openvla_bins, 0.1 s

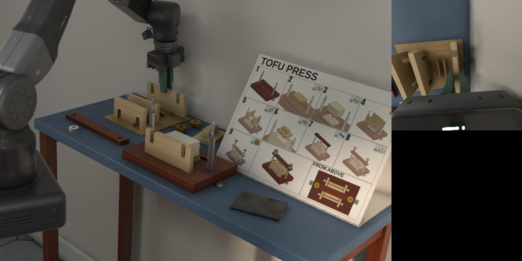R -88 -128 1870, -1 90 45, 68 -32 66, 11. Camera 698, 7 -92 -39

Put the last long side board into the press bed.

130 119 117 127 128 128 0
